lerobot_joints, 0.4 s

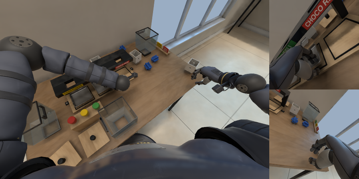R joints -57 60 48 130 62 -39 10, 400 -410 852, 25 4 -97, 95 16 26, 16, tips 15 31 124, 24 63 125, 7 62 125, -10 40 66, -22 39 59. L joints 93 9 -124 107 53 -96 133, 488 87 772, 6 24 -97, -86 -48 -18, 21, tips 15 -29 124, 24 -64 125, 6 -65 125, -10 -41 66, -22 -39 60. Torso joints 610. Base. Camera 117 -11 1307, 52 -8 -85, -16 -99 0
{"right_j1.pos": -57.4, "right_j2.pos": 60.4, "right_j3.pos": 47.9, "right_j4.pos": 130.1, "right_j5.pos": 61.8, "right_j6.pos": -38.9, "right_j7.pos": 10.4, "right_grip.pos": 17, "right_thumb_x.pos": 14.7, "right_thumb_y.pos": 31.3, "right_thumb_z.pos": 124.2, "right_index_x.pos": 23.8, "right_index_y.pos": 62.6, "right_index_z.pos": 125.5, "right_middle_x.pos": 6.6, "right_middle_y.pos": 62.4, "right_middle_z.pos": 125.4, "right_ring_x.pos": -10.3, "right_ring_y.pos": 39.6, "right_ring_z.pos": 66.1, "right_little_x.pos": -21.7, "right_little_y.pos": 39.2, "right_little_z.pos": 59.3, "left_j1.pos": 93.2, "left_j2.pos": 9.2, "left_j3.pos": -124.3, "left_j4.pos": 106.7, "left_j5.pos": 53.3, "left_j6.pos": -96.0, "left_j7.pos": 133.1, "left_grip.pos": 21, "left_thumb_x.pos": 15.2, "left_thumb_y.pos": -29.1, "left_thumb_z.pos": 124.2, "left_index_x.pos": 24.0, "left_index_y.pos": -64.3, "left_index_z.pos": 125.2, "left_middle_x.pos": 6.2, "left_middle_y.pos": -65.0, "left_middle_z.pos": 125.2, "left_ring_x.pos": -10.1, "left_ring_y.pos": -40.7, "left_ring_z.pos": 65.9, "left_little_x.pos": -21.7, "left_little_y.pos": -38.7, "left_little_z.pos": 59.7, "t1.pos": 610.3, "forward.pos": 0.0, "left.pos": 0.0, "turn_left.pos": 0.0}

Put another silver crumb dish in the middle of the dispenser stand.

{"right_j1.pos": -57.4, "right_j2.pos": 60.4, "right_j3.pos": 47.9, "right_j4.pos": 130.1, "right_j5.pos": 61.8, "right_j6.pos": -38.9, "right_j7.pos": 10.5, "right_grip.pos": 17, "right_thumb_x.pos": 14.7, "right_thumb_y.pos": 31.4, "right_thumb_z.pos": 124.2, "right_index_x.pos": 23.6, "right_index_y.pos": 62.8, "right_index_z.pos": 125.5, "right_middle_x.pos": 6.7, "right_middle_y.pos": 62.2, "right_middle_z.pos": 125.4, "right_ring_x.pos": -10.4, "right_ring_y.pos": 39.7, "right_ring_z.pos": 66.3, "right_little_x.pos": -21.6, "right_little_y.pos": 39.9, "right_little_z.pos": 58.9, "left_j1.pos": 93.2, "left_j2.pos": 9.2, "left_j3.pos": -124.3, "left_j4.pos": 106.7, "left_j5.pos": 53.3, "left_j6.pos": -95.9, "left_j7.pos": 133.0, "left_grip.pos": 11, "left_thumb_x.pos": 15.2, "left_thumb_y.pos": -33.6, "left_thumb_z.pos": 124.2, "left_index_x.pos": 24.0, "left_index_y.pos": -60.3, "left_index_z.pos": 125.2, "left_middle_x.pos": 6.2, "left_middle_y.pos": -59.0, "left_middle_z.pos": 125.2, "left_ring_x.pos": -10.1, "left_ring_y.pos": -40.5, "left_ring_z.pos": 65.3, "left_little_x.pos": -21.2, "left_little_y.pos": -38.5, "left_little_z.pos": 59.0, "t1.pos": 610.3, "forward.pos": 0.0, "left.pos": 0.0, "turn_left.pos": 0.0}
